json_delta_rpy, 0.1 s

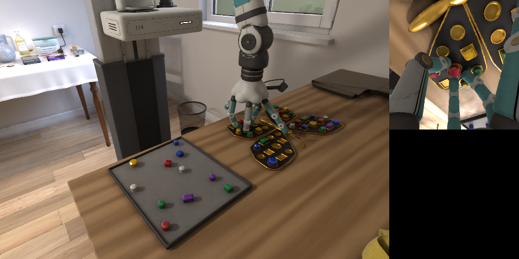R 517 109 22, 0 0 -100, 11 -99 0, 27, tips 0 -22 147, 110 -36 132, 13 18 147, -13 17 147, -110 -36 131. Camera 931 -385 385, -70 50 -52, 59 81 -2

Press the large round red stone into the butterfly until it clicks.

{"arm": {"position": {"x": 0.6, "y": -0.1, "z": 2.9}}}
